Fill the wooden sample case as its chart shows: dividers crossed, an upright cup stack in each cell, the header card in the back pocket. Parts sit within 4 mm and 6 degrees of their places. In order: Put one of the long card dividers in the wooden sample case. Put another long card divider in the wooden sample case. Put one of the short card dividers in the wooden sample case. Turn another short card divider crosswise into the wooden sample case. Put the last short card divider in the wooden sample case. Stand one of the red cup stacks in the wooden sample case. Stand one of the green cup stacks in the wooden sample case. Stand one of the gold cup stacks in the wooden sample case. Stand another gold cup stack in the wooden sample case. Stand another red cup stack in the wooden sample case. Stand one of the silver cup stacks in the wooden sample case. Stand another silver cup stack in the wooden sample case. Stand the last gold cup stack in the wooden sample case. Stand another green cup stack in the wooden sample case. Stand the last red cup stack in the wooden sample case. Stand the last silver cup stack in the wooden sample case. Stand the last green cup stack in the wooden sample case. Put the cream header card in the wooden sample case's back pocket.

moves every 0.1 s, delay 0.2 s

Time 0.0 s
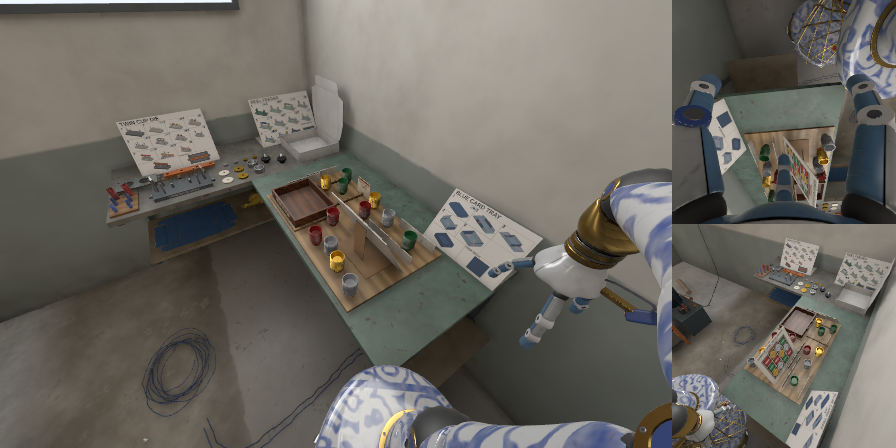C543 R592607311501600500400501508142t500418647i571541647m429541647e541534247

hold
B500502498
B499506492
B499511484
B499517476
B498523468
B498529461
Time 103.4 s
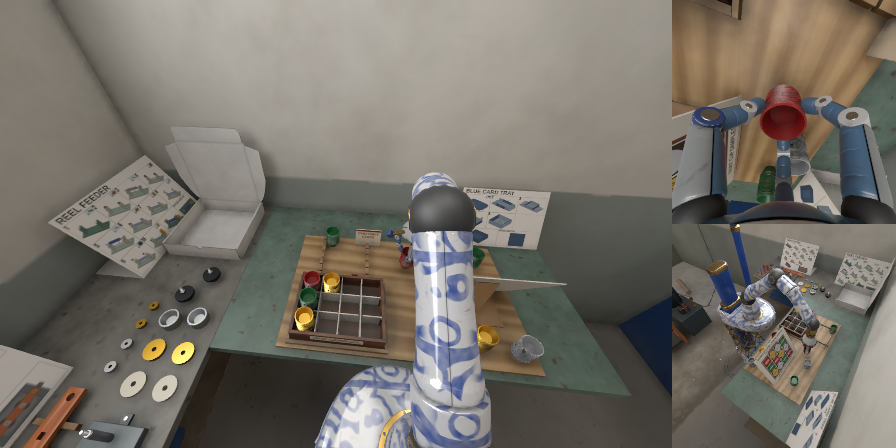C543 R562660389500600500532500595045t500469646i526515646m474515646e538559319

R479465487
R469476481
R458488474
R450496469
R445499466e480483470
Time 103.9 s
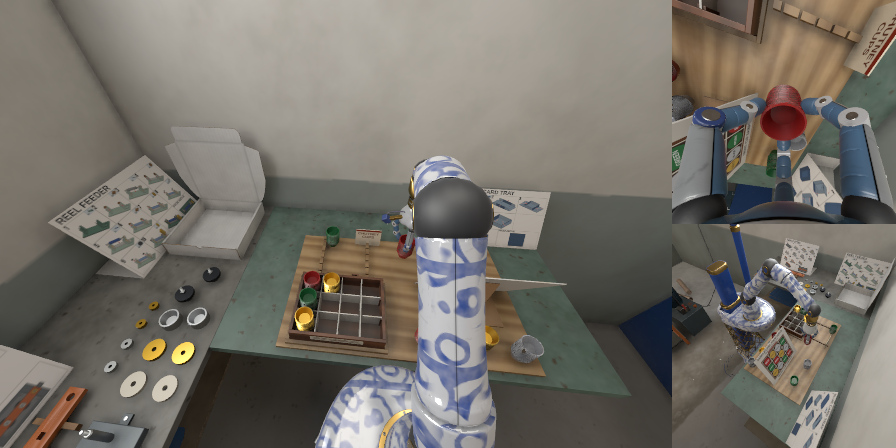C543 R551642383500600501532499595045t500469646i526515646m474515646e532548307

R444500465
R442500465499500501500
R443500465
R444500465
R445500466
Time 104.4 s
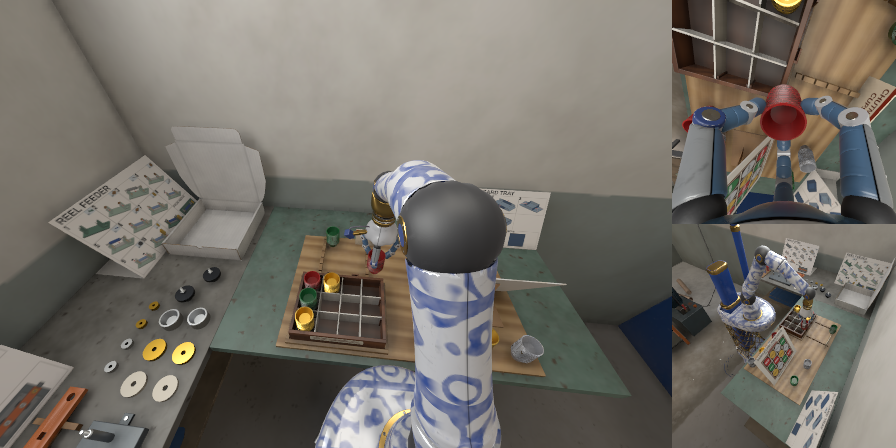C543 R525642367500600501532499595045t500469646i526515646m474515646e526542294

R451502470
R458506475
R469515481
R479522487
R489521493
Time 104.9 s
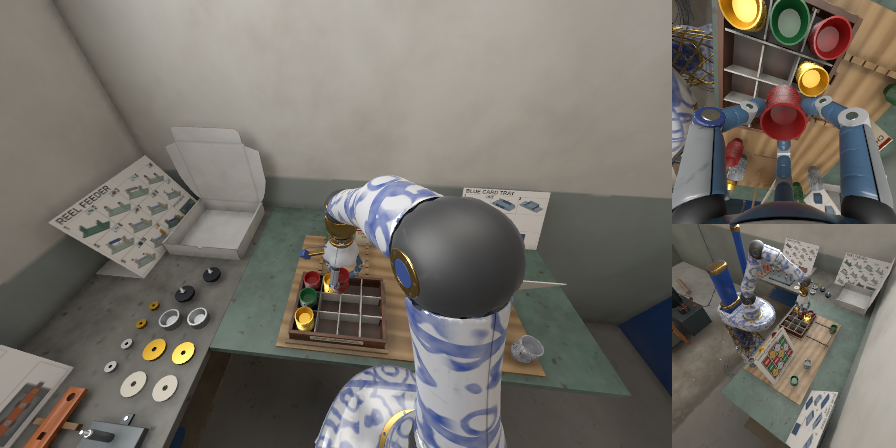C543 R497644349500600501532499595045t500469646i526515646m474515646e520539284

R496515498
R500508499i481488491
hold
R500500500
hold
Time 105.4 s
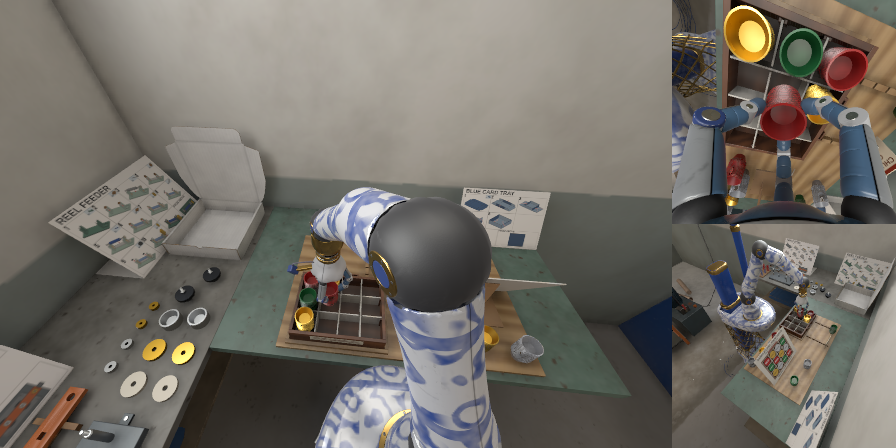C543 R493652346499600500532500595045t500469646i526515646m474515646e518540286

hold
R500501500
R500504500
R500509501
R500514501
R500518501
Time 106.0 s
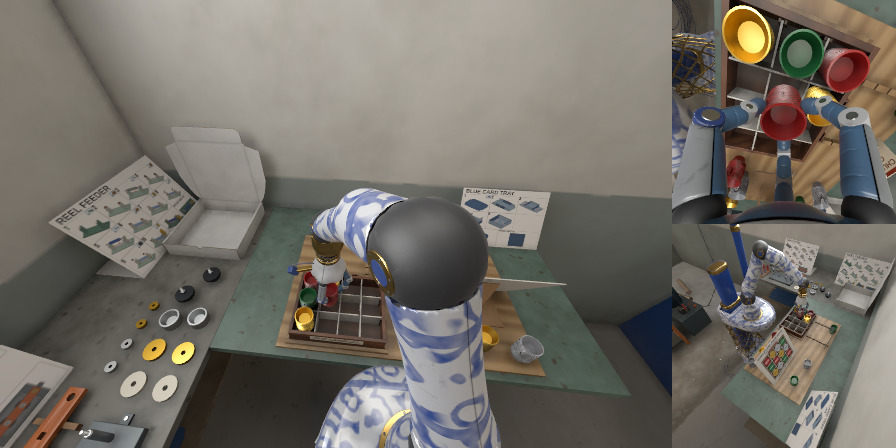C543 R493654346499600500532500595045t500469646i526515646m474515646e517540286

R500520500
R500519500
R500516500
R500510500
R500505500t500512496i485491494m515491494
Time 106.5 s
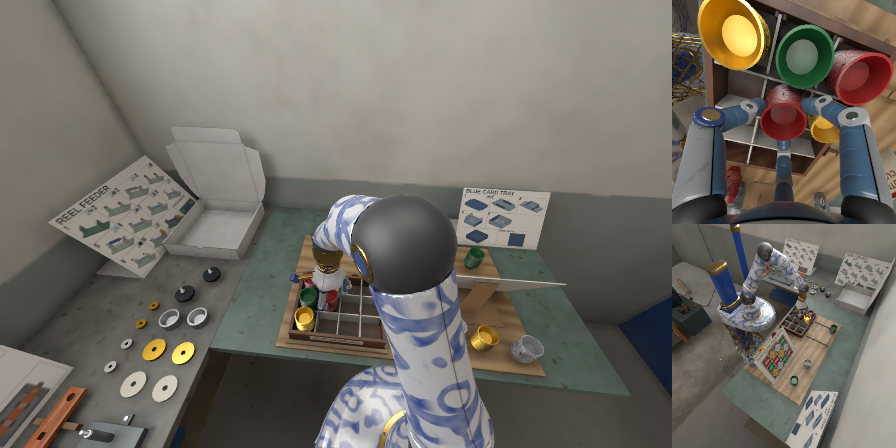C543 R493663347499600500532500595045t500469646i526515646m474515646e514543291

R500502500t500504499i495497499m505497499
R500502500t500499500i501500500m499500500
Rt500499500i501501500m499501500
Rt500499500i501501500m499501500
Rt500498500i501501500m498501500
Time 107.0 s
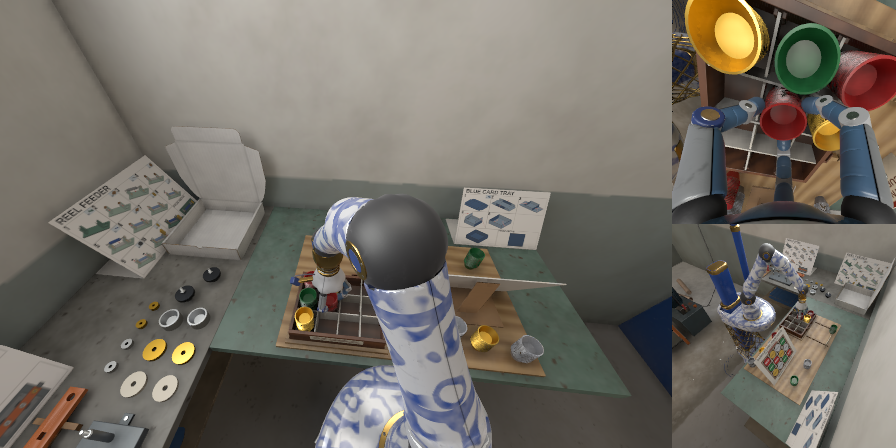C543 R492666347499600500532500595048t500467646i528515646m472516646e513545293

Rt500497500i503501500m497502500
Rt500497500m498501500
Rt500499500i503502500m498501500
R500499500t500499500m498501500
R500494500
R501487500
R502477501
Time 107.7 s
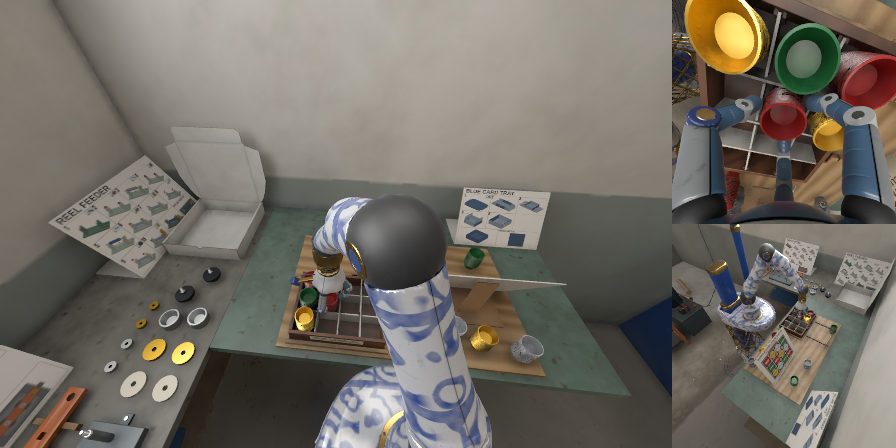C543 R492665347499600500532500595058t500463646i532518646m468518646e513544293

R505470503t500497500i503502500m497502500
R512473507
R522481511500500500500
R534490519
R543497524
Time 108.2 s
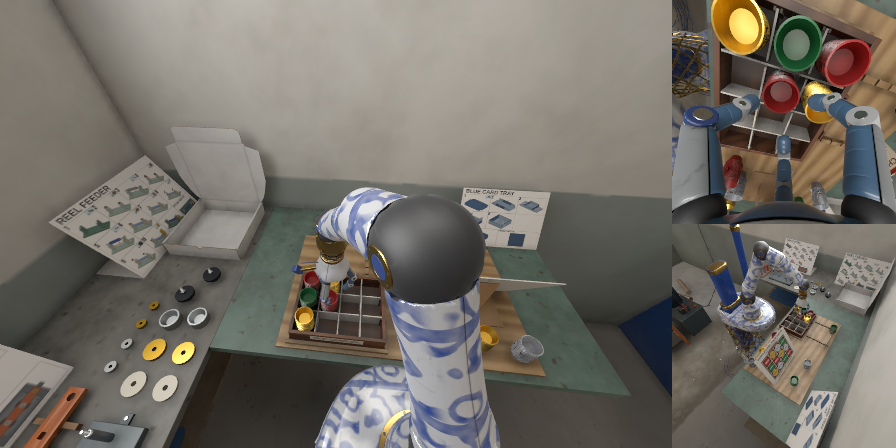C543 R496653349499600500532500595063t500460646i534520646m466520646e518541288

R551500528
R557500532
R559500533
R560500533e511512526
R560500532
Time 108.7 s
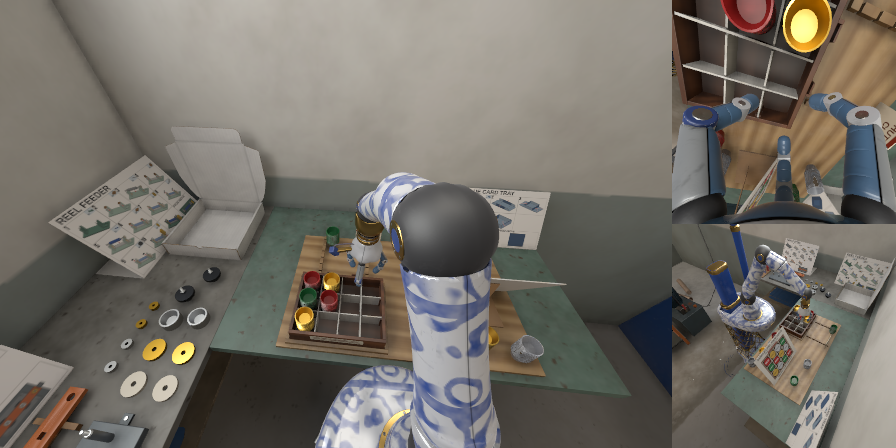C543 R521652363499600500532500595064t500460646i535520646m465520646e524542294

R559500532
R559500533
R559500533500500499500
R560499533
R559500533501500499500
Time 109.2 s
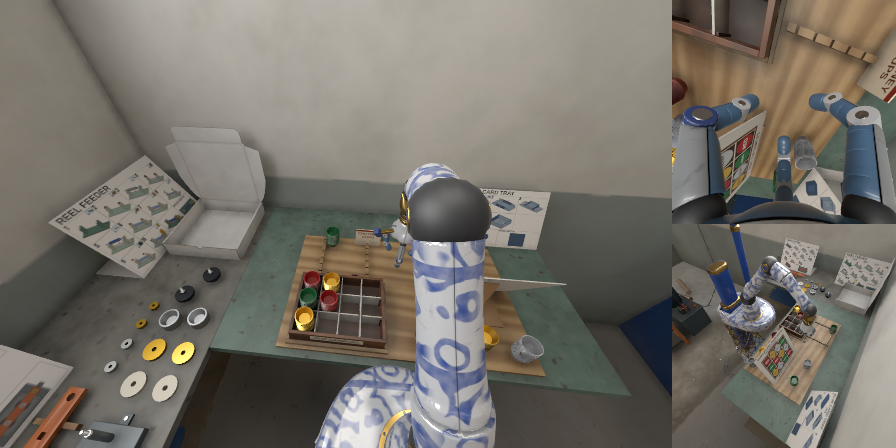C543 R552652380499600500532501595064t500460646i535520646m465520646e533550309

R555500531
R549500527
R539500522
R529502517501500499500
R517505511
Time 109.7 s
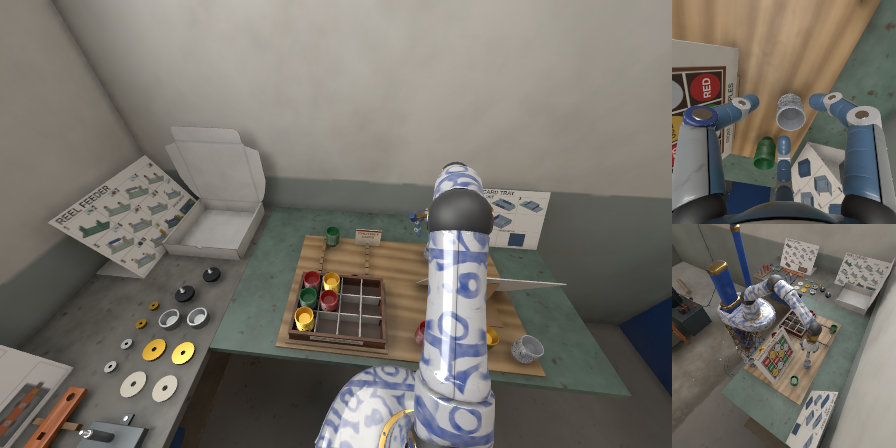C543 R581652396499600499532501595064t500460646i535520646m465520646e547565324

R508508505
R503506502
hold
hold
hold
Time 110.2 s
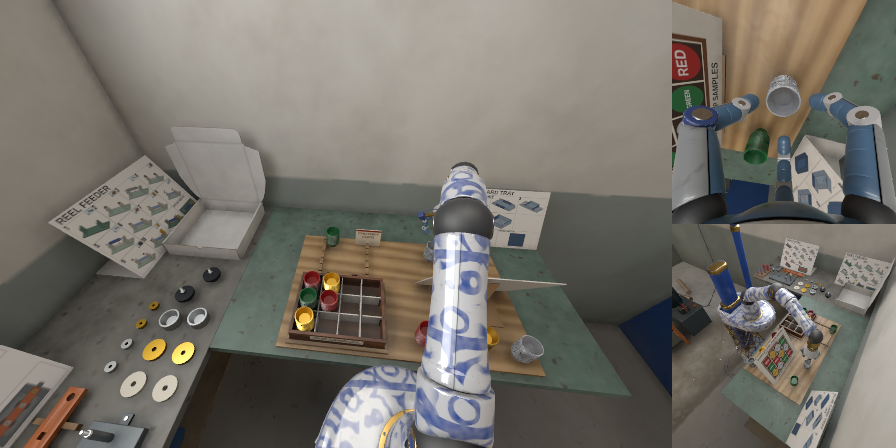C543 R587654400500600500532500595064t500460646i535520646m465520646e553572328

hold
R500502500
R500506500
R500514499
R501520499
R501522499
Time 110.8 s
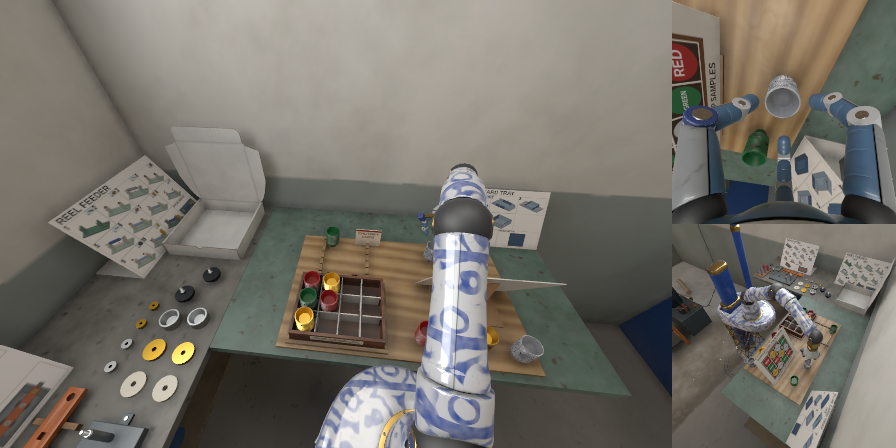C543 R587656400500600500532500595064t500460646i535520646m465520646e553573329

R500521500
R500515500
R500509500t500502500i498499500m502499500
R500505500t500508500i493496500m507496500
Rt500503500i498499500m501499500
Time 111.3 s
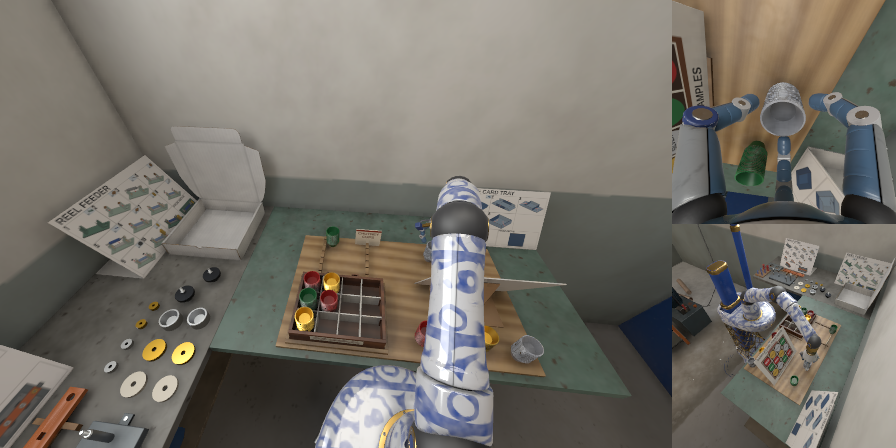C543 R588666400500600500532500595064t500460646i535520646m465520646e554576330

Rt500505499i493496498m507496498
Rt500502500i498499500m502499500
Rt500504501i497498501m503498501
Rt500503501i497499501m502499501
Rt500499500i496498500m504498500
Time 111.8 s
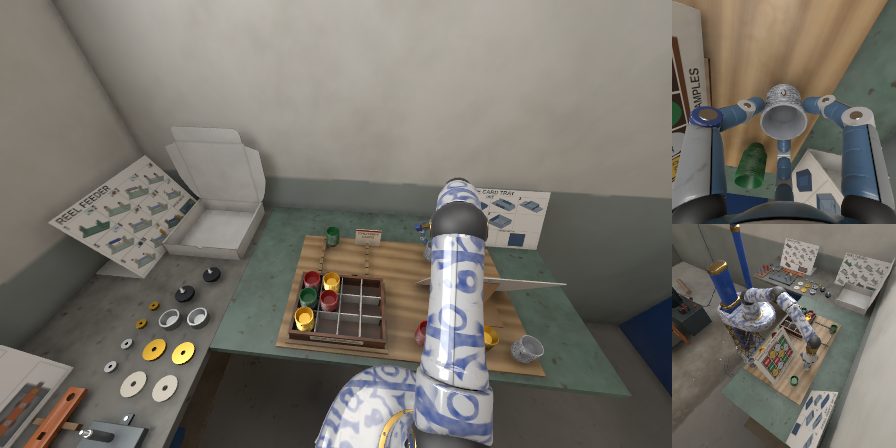C543 R588667400500600500532500595051t500467646i529517646m471517646e554576331

R500494500t500505498i494497498m506497498
R500486500t500513496i487492495m514492495
R500473499t500519493i479488490m521488490
R498462499i479487490
R493455495m520488491
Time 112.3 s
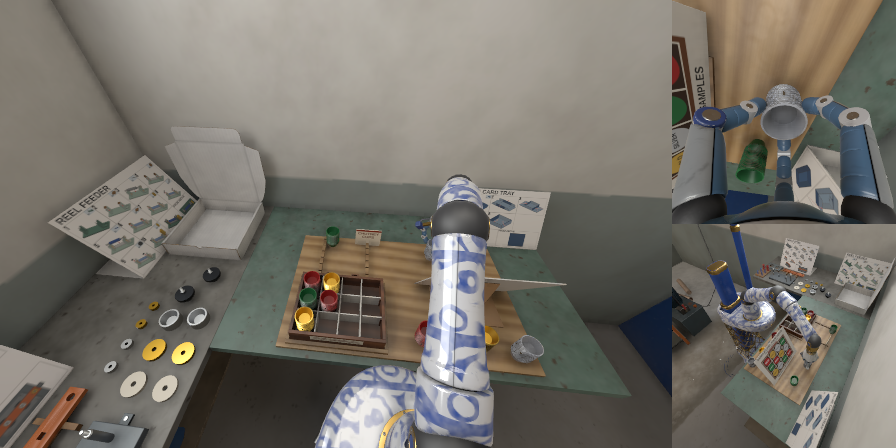C543 R588661399500600500532500595045t500469646i527516646m474516646e553574329

R486456490
R475467482
R465480475
R455491468
R448497462e469467466
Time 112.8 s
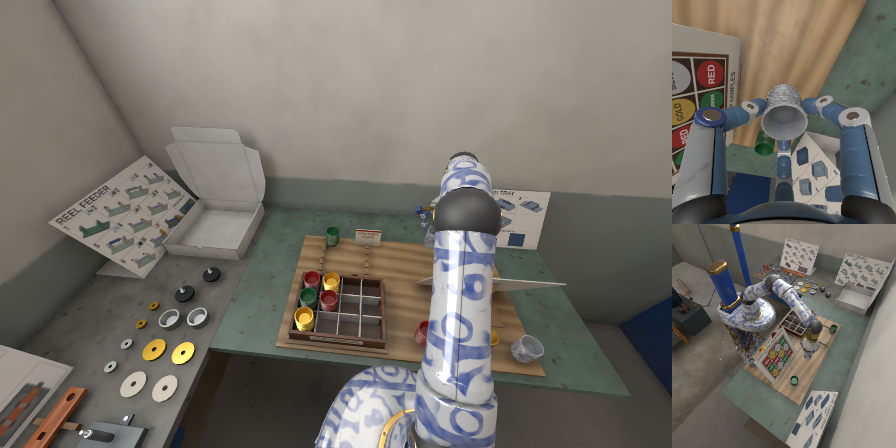C543 R580644394500600501532499595045t500470646i527515646m474515646e549563323

R444499459499500501500
R442500459
R442500459
R442501459
R442500458
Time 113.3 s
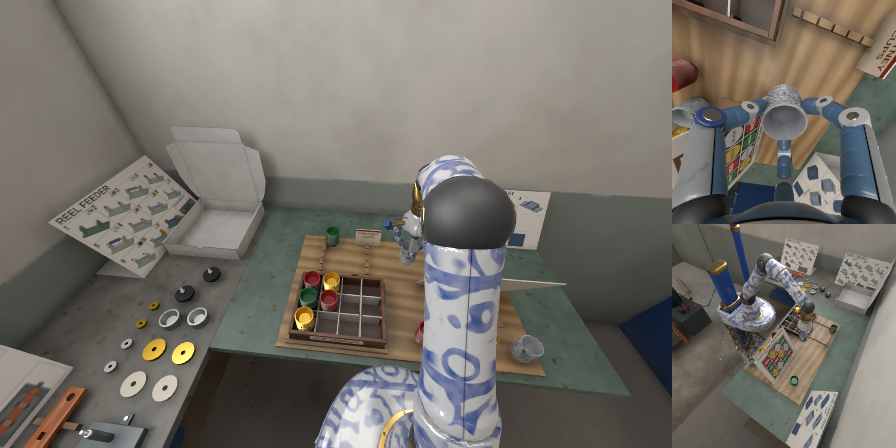C543 R552642374500600501532499595045t500470646i527515646m474515646e535546304

R442500459
R442500459499500501500
R442500459
R443500459
R443501459
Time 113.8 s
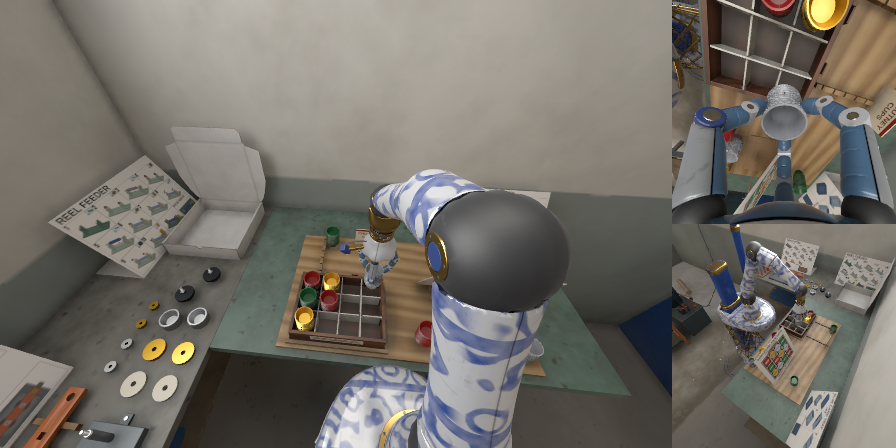C543 R522642353500600501532499595045t500470646i527515646m474515646e530537284

R448502463
R456505469
R466514476
R476522484
R487523491
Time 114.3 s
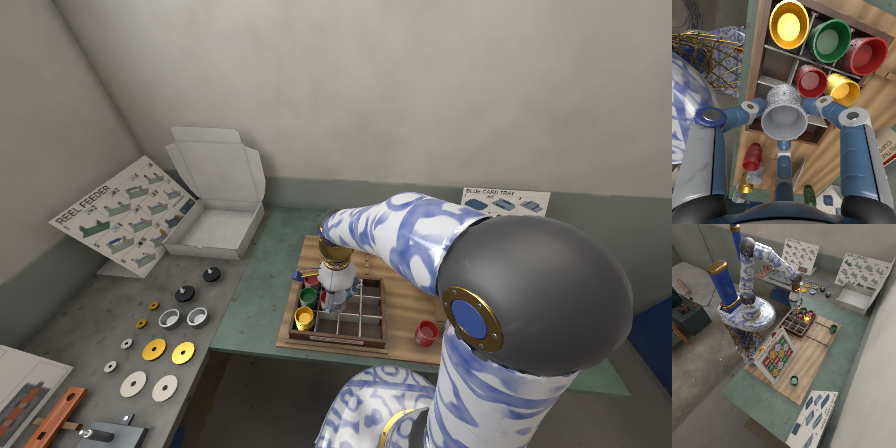C543 R495645333500600501532499595045t500470646i527515646m474515646e527535274

R495517496
R499508499
R500503500
hold
hold
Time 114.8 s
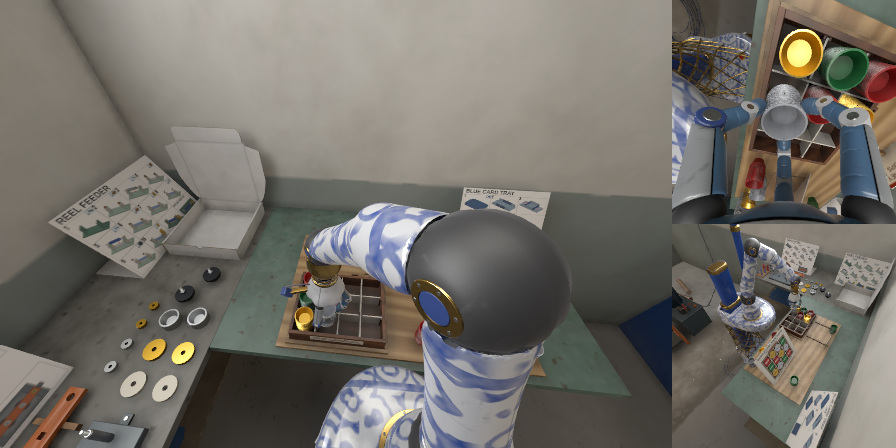C543 R491652331499600500532500595045t500470646i527515646m474515646e524536277

R500499500
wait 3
R500503500
R500507500
R500514501
R499519501501500500500
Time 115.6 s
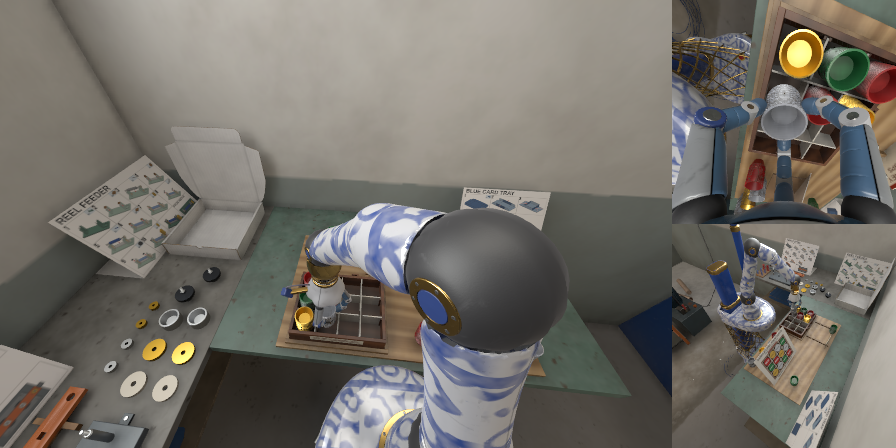C543 R491653331499600500532500595045t500470646i527515646m474515646e523536278

R500523501
R500522500
R501516500i480487490m519487491
R500509500t500513496i484490494m515490494
R500504500t500504499i495496499m505497499
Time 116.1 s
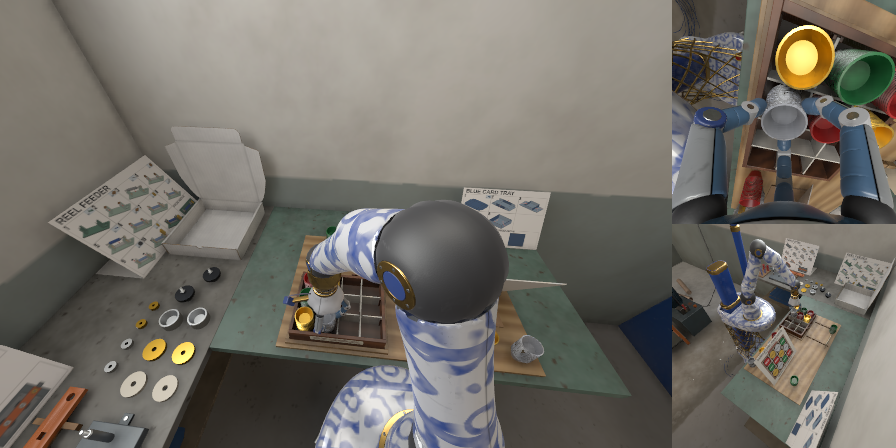C543 R491663331499600500532500595045t500470646i527515646m474515646e519539283

Rt500499500i501500500m500501500
Rt500499500i501501500m499501500
R500500500t500499500i501501500m499501500
Rt500498500i501501500m498501500
Rt500497500i503502500m497502500
Rt500497500
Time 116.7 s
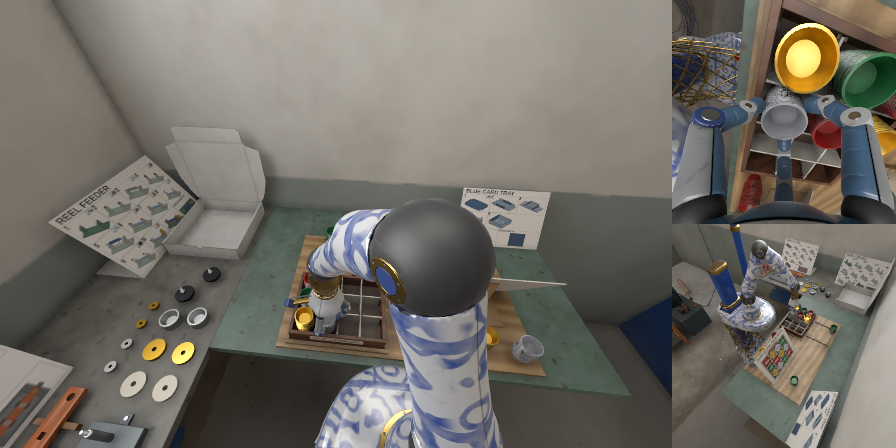C543 R491665331499600501532500595050t500467646i529517646m472517646e518540285

hold
R500499500m499500500
R500494500t500499500i501500500m499500500
R500487500m499500500
R502477499t500499500
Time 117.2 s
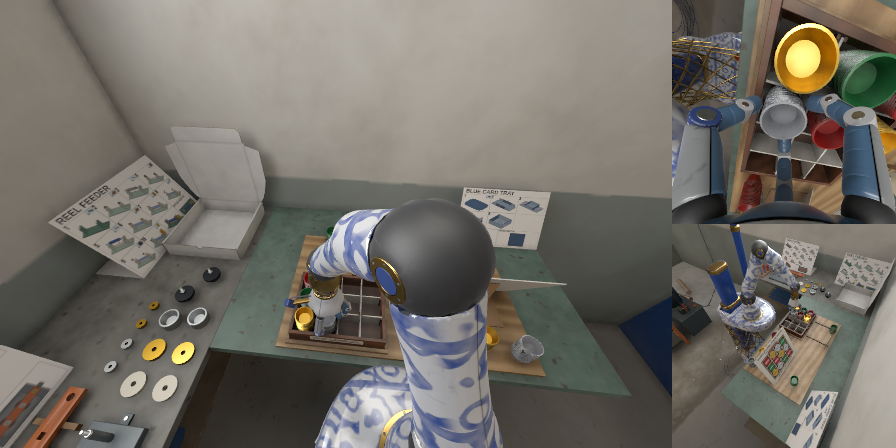C543 R491665331499600501532500595057t500464647i532519647m469518646e518540285

R506471499t500497500i502501500m497501500
R515474498t500497500i503502500m497502500
R526481497t500497500m497502500
R539490495
R550497493
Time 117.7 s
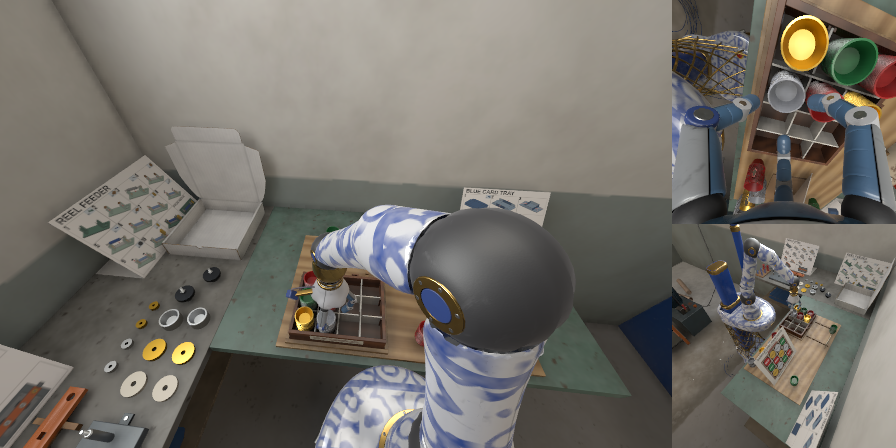C543 R495653331499600501532499595063t500460647i534520647m466520646e524536278

R559500492
R564500491499500499500
R567500491
R568500492
R567501492
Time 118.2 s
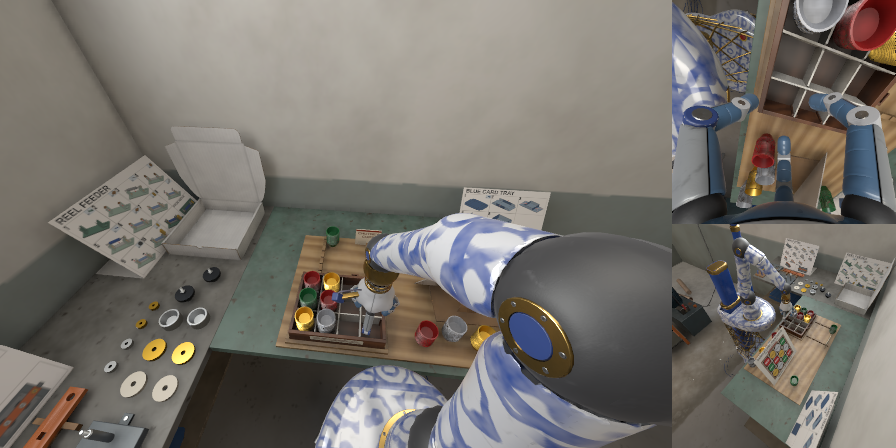C543 R524651327498600501532500595065t500459647i535520647m465520646e535534268

R567501491
R568500491
R568500492
R568500492
R568500492
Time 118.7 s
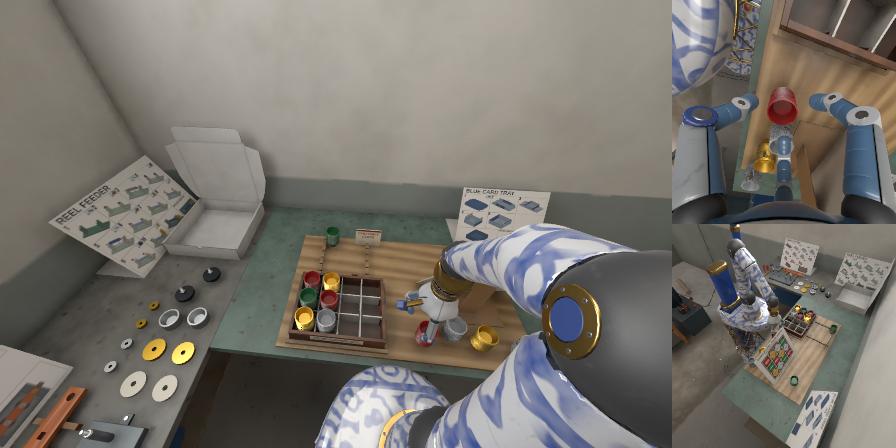C543 R559651322498600501532500595065t500459647i535520647m465520646e541533265

R568500492
R569500493e508508538
R570500492e514511541
R569500492e521514539
R565501492e526515533
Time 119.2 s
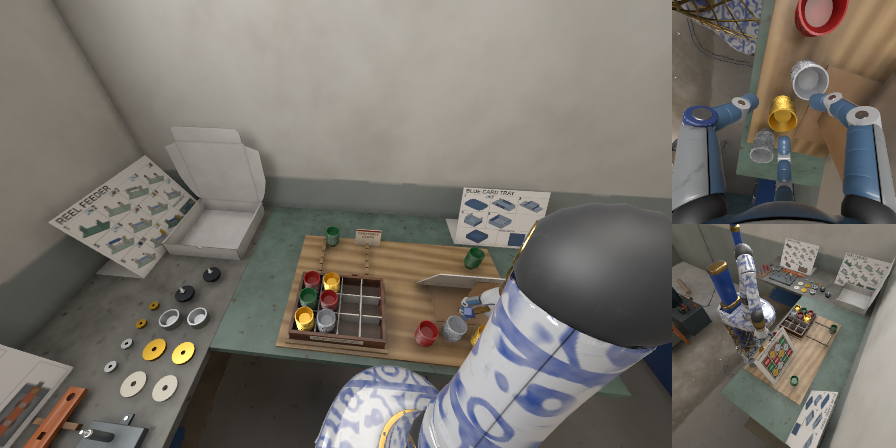C543 R594651318499600500532500595065t500459647i535520647m465520646e545535278

R558501493e527516527
R547501495
R535501496
R522505498
R511508499
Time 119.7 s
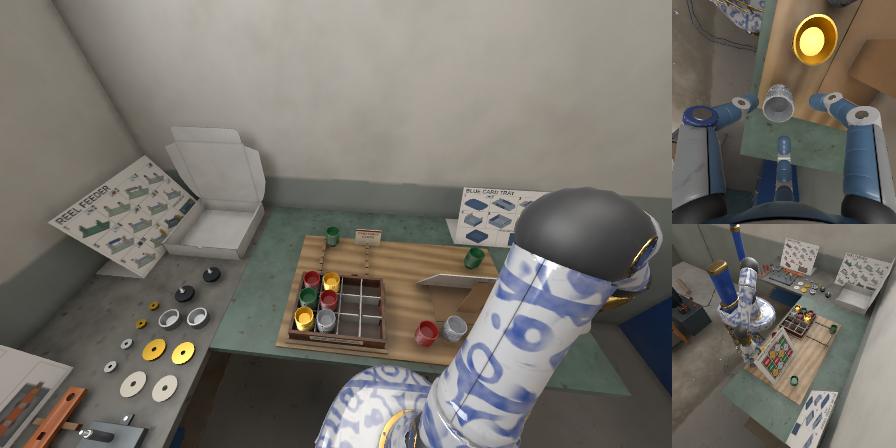C543 R623652314499600500532501595065t500459647i535520647m465520646e558543294

R504506500
hold
R500500500
hold
hold
hold
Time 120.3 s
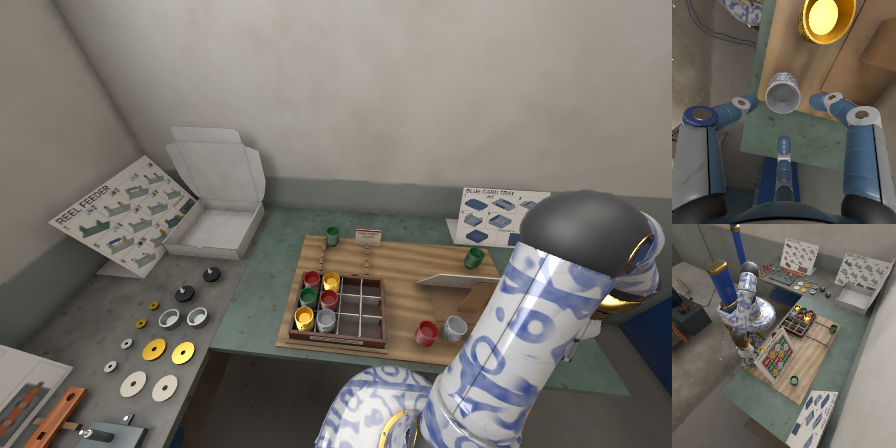C543 R627654314500600500532500595065t500459647i535520647m465520646e562546297

R499503500
R498507499
R498514498
R497519498
R498522499
R499521500
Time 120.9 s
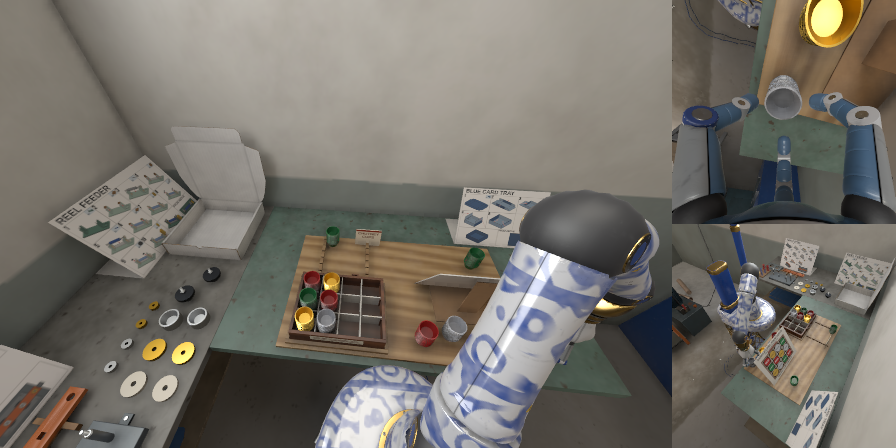C543 R627658313500600500532500595065t500459647i535520647m465520646e563547298

R500516499
R500509500t500503500i498499500m502499500
R500504500t500508500i493496500m507496500
R500502500t500506500i496497500m504497500
Rt500505499i493496499m507496499
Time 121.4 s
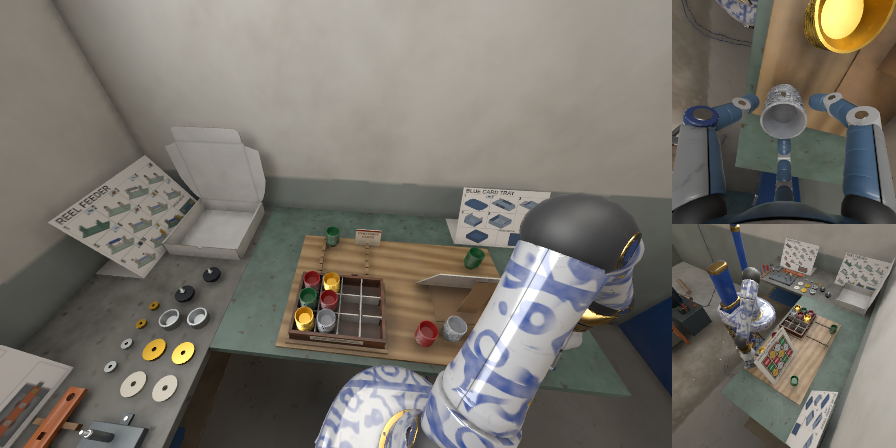C543 R626667313500600500532500595059t500463647i533519647m467519646e567550301

Rt500502500i499499500m501499500
Rt500504500i496498500m504498500
Rt500501500i500501500
R500499500i499500500m501500500
R500494500t500507498i491495497m508495497
R499486500t500514495i482489493m516490493
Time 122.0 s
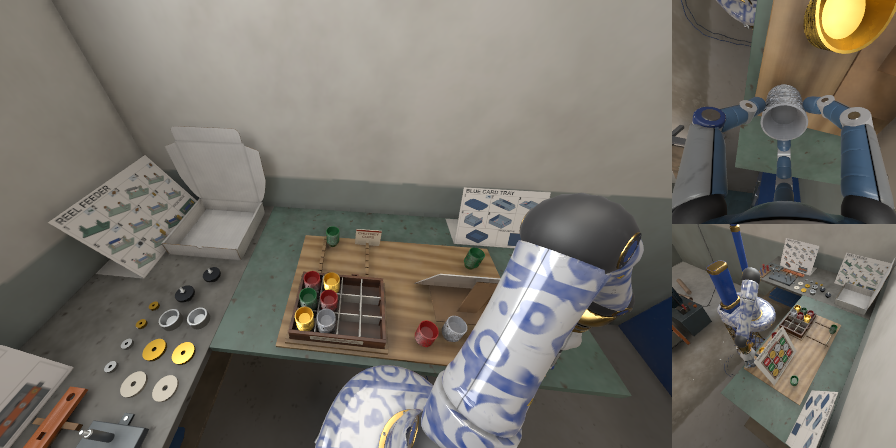C543 R626667313500600500532500595049t500467647i529517647m472516647e567550301

R496473500t500518493i478487490m521487490
R490460501t500517494m521488491
R478445501i480488491
R464434503
R449429505
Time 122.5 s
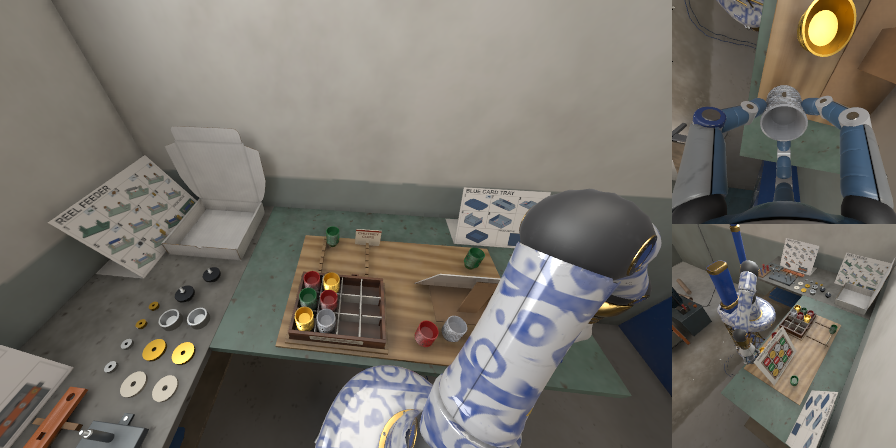C543 R623654314500600500532500595045t500470646i526515646m473515646e561545296

R439433507
R433444510
R432458513499500502500
R432473517
R432485520
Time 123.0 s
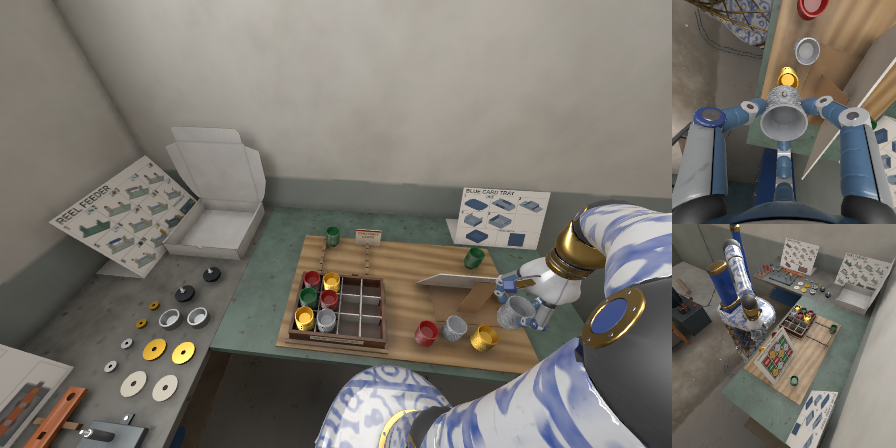C543 R594621318501600501532499595045t500470646i526515646m474515646e545533260

R432493523
R433497525
R435500528
R435500531
R437500535
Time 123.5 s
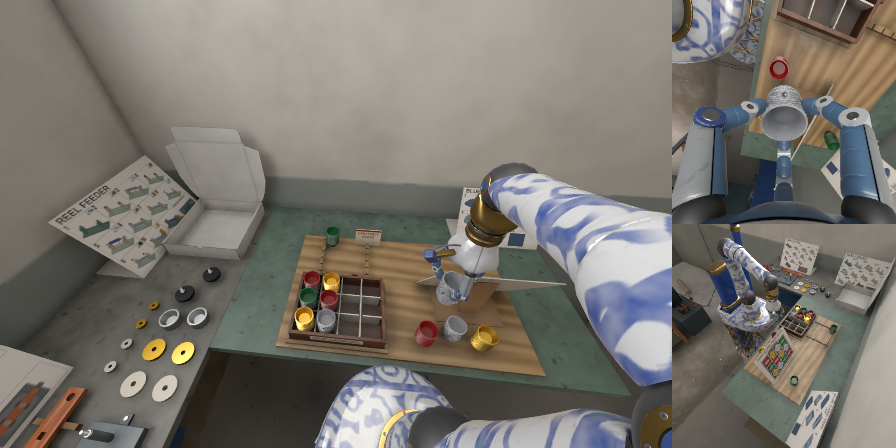C543 R556614330501600500532500595045t500470646i526515646m474515646e543533252

R438501537
R439505540
R442510541
R448523538
R457536534
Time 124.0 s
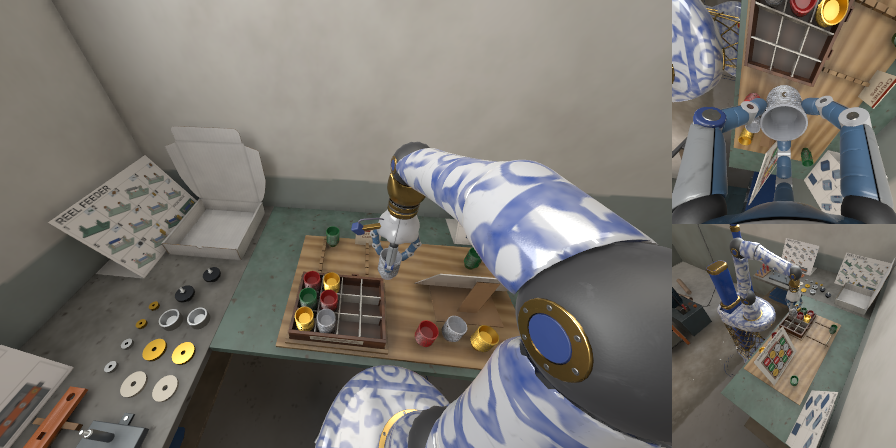C543 R528616347500600500532500595045t500470646i526515646m474515645e538533266

R469551526
R479561518e481513535
R489559509
R496550503
R500535500
